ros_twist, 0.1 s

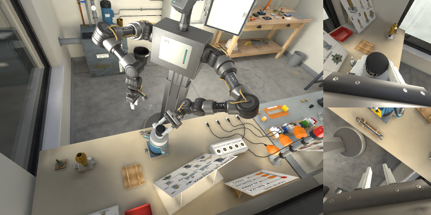R 471 -81 239, 0 0 -100, 100 9 0, 32. L 541 157 243, 72 -39 -58, -47 -88 1, 58. Base. Camera 1054 344 1082, -60 -24 -76, -48 87 11

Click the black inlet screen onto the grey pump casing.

right_twist: {linear: {x: 0.000, y: 0.000, z: 0.000}, angular: {x: 0.00, y: 0.00, z: 0.00}}
right_gripper: {position: 0.032}
left_twist: {linear: {x: 0.016, y: -0.003, z: -0.027}, angular: {x: 0.18, y: 0.27, z: 0.03}}
left_gripper: {position: 0.048}
cmd_vel: {linear: {x: 0.000, y: 0.000}, angular: {z: 0.00}}
